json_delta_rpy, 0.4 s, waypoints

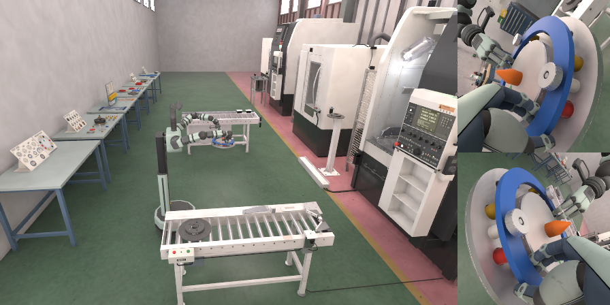R 645 -98 1168, 15 11 -98, -18 98 8, 18, tips 14 26 104, 21 56 105, 6 58 104, -8 36 47. L 599 130 1168, 18 -4 -98, -20 98 -8, 20, tips 12 -22 104, 20 -53 105, 5 -55 106, -8 -36 47. Base. Camera 149 -2825 2307, 17 90 -41, 98 -18 1

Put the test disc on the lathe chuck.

{"right": {"position": {"x": 3.4, "y": 11.0, "z": 5.4}, "rotation": {"roll": -0.1, "pitch": 0.3, "yaw": -5.7}, "grip": 0.04, "thumb": {"thumb_x": 2.5, "thumb_y": 31.9, "thumb_z": -16.0}, "index": {"index_x": -2.1, "index_y": -12.5, "index_z": -4.2}, "middle": {"middle_x": -0.8, "middle_y": -13.3, "middle_z": -5.0}, "ring": {"ring_x": 0.0, "ring_y": 0.0, "ring_z": -0.1}}, "left": {"position": {"x": 26.5, "y": 11.7, "z": 5.6}, "rotation": {"roll": 0.3, "pitch": 0.2, "yaw": -5.6}, "grip": 0.05, "thumb": {"thumb_x": 0.7, "thumb_y": -26.5, "thumb_z": -10.1}, "index": {"index_x": -0.8, "index_y": 9.0, "index_z": -3.1}, "middle": {"middle_x": 0.2, "middle_y": 11.7, "middle_z": -5.0}, "ring": {"ring_x": 0.0, "ring_y": 0.3, "ring_z": 0.3}}, "base": {"forward": 0.0, "left": -0.1, "turn_left": 0.0}}
